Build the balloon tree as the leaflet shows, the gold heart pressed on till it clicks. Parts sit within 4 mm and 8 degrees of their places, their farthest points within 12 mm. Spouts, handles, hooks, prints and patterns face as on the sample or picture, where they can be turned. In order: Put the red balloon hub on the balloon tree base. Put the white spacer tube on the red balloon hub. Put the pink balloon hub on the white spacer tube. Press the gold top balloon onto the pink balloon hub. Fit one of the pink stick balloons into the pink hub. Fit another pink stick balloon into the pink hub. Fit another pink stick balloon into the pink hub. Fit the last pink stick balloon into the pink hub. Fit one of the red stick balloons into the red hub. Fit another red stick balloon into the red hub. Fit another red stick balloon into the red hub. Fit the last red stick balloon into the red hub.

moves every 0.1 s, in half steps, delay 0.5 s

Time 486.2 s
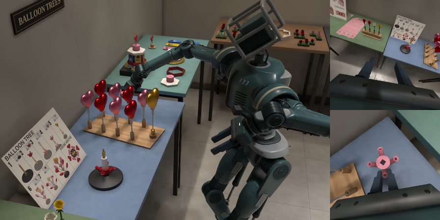C530 R445776767459587529559501580014e536696751 L541684507422562510513500599055e654675514

R496404441500478500500
R496414430500476500500
R493428416500472500500e488480492 Le500502500
R494442405498468499500
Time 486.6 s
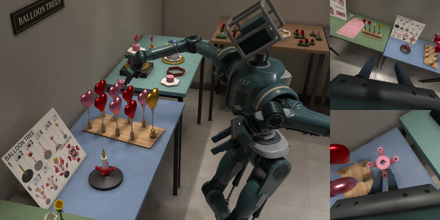C530 R445756761456586525551501586014e543692756 L541684507422562510513500599055e654675514

R493456396500466500500
R493474392500466500500
R491490387500464500500
R492502385500466500500
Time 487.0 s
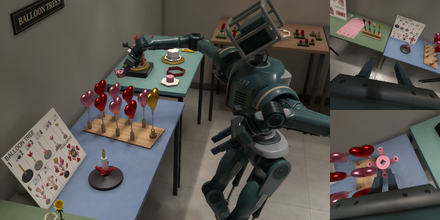C530 R445733748452586517534501594014e544689756 L541684507422562510513500599055e654675514

R493510383498466499500
R493514388498468499500
R494516386499468502500e459488464
R494520386500470500500
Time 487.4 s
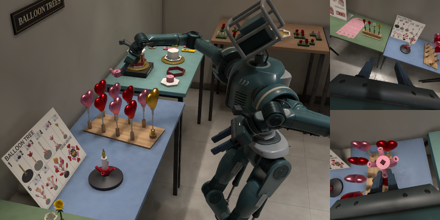C530 R444723727450586505511500599014e539686753 L541684507422562510513500599055e654675514

R493520388500472500500
R494526390498474499500
R494532390497474501500
R493534392499476502500
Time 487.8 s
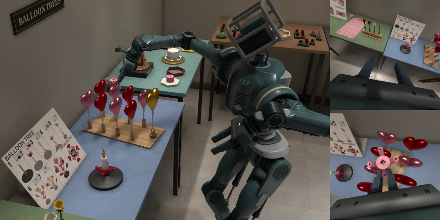C530 R442724702451587492486501599014e532685748 L541684507422562510513500599055e654675514

R494536395500478500500
R493538396500480500500
R493542396500480500500e461508430
R493544396498482499500
